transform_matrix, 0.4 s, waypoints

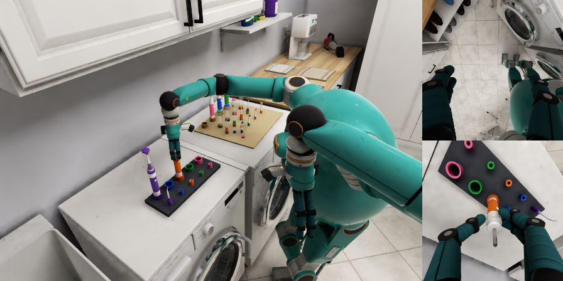R 563 -135 151, 4 3 -100, -3 100 2, 24, tips 0 -21 146, 12 18 146, -12 22 147. L 246 312 277, 0 1 -100, 0 -100 -1, 126, tips 0 75 145, 12 -74 147, -12 -74 147. Base. Camera 446 726 772, -3 -83 -55, -99 8 -7
right matrix: -0.999 -0.030 0.043 0.563 -0.029 0.999 0.026 -0.135 -0.043 0.025 -0.999 0.151; gripper: 0.024; thumb: 0.000 -0.021 0.146; index: 0.012 0.018 0.146; middle: -0.012 0.022 0.147
left matrix: 1.000 0.002 -0.001 0.246 0.002 -1.000 0.009 0.312 -0.001 -0.009 -1.000 0.277; gripper: 0.126; thumb: 0.000 0.075 0.145; index: 0.012 -0.074 0.147; middle: -0.012 -0.074 0.147
base: 0.000 0.000 0.000

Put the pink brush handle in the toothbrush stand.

right matrix: -0.999 -0.030 0.043 0.563 -0.029 0.999 0.026 -0.135 -0.044 0.025 -0.999 0.173; gripper: 0.038; thumb: 0.000 -0.028 0.146; index: 0.012 0.027 0.146; middle: -0.012 0.028 0.147
left matrix: 1.000 0.002 0.000 0.246 0.002 -1.000 0.009 0.312 0.000 -0.009 -1.000 0.277
